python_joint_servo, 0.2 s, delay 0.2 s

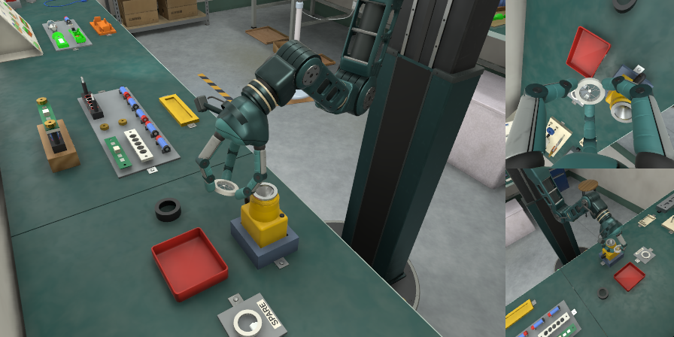R joints -20 9 120 -15 -69 -161, 524 124 182, 37 9 -93, -93 1 -37, 43, tips 0 -30 152, 26 15 152, -26 15 152. Torso joints 731. Base. Camera 745 609 636, -39 -68 -62, -87 49 1
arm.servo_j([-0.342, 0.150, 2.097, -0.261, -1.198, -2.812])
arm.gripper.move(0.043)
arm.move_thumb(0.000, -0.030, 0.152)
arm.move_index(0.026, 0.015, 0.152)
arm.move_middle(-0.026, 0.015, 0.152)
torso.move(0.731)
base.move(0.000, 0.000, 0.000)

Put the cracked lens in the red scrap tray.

arm.servo_j([-0.284, 0.060, 1.879, -0.322, -0.662, -2.691])
arm.gripper.move(0.028)
arm.move_thumb(0.000, -0.019, 0.148)
arm.move_index(0.013, 0.008, 0.147)
arm.move_middle(-0.013, 0.007, 0.146)
